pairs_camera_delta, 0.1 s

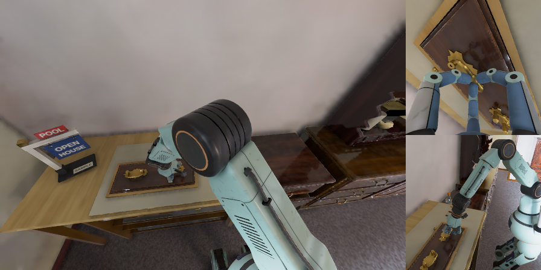R -165 197 733, 2 46 89, -82 51 -25, 9, tips 0 -13 132, 13 7 132, -9 5 132. Base. Camera 724, 0 -69 -72

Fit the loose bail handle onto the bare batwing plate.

position x=+0 y=+1 z=+1 grip=-9 thumb thumb_x=+0 thumb_y=+5 thumb_z=-4 index index_x=-6 index_y=-7 index_z=-5 middle middle_x=+4 middle_y=+1 middle_z=-2 | base forward=+0 left=+0 turn_left=+0.0
